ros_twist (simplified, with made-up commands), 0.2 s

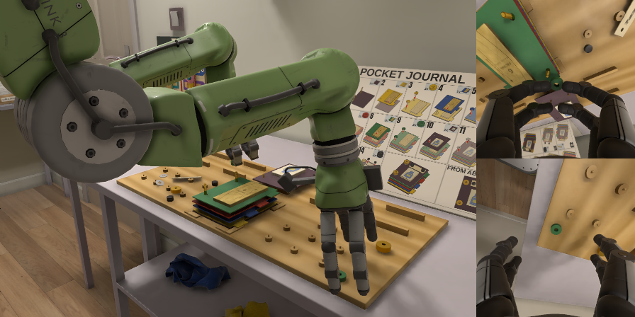R 366 -287 855, 9 -20 -98, 92 39 0, 120, tips 18 -68 147, 18 68 147, -18 68 147, -18 -68 146. L 486 59 890, 20 -9 -97, 48 87 2, 14, tips 18 16 130, 18 -14 131, -18 -11 129, -18 11 129. Base. Camera -100 -529 1183, 66 68 -33, 71 -70 -2

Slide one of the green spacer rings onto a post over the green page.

right_twist: {linear: {x: 0.000, y: 0.000, z: 0.000}, angular: {x: 0.00, y: 0.00, z: 0.00}}
right_gripper: {position: 0.120}
right_thumb: {thumb_x: 0.000, thumb_y: 0.000, thumb_z: 0.000}
right_index: {index_x: 0.000, index_y: 0.000, index_z: 0.000}
right_middle: {middle_x: 0.000, middle_y: 0.000, middle_z: 0.000}
right_ring: {ring_x: 0.000, ring_y: 0.000, ring_z: 0.000}
left_twist: {linear: {x: -0.001, y: -0.061, z: 0.012}, angular: {x: 0.00, y: 0.00, z: 0.00}}
left_gripper: {position: 0.000}
left_thumb: {thumb_x: 0.000, thumb_y: 0.000, thumb_z: 0.000}
left_index: {index_x: 0.000, index_y: 0.000, index_z: 0.000}
left_middle: {middle_x: 0.000, middle_y: 0.000, middle_z: 0.000}
left_ring: {ring_x: 0.000, ring_y: 0.000, ring_z: 0.000}
cmd_vel: {linear: {x: 0.000, y: 0.000}, angular: {z: 0.00}}
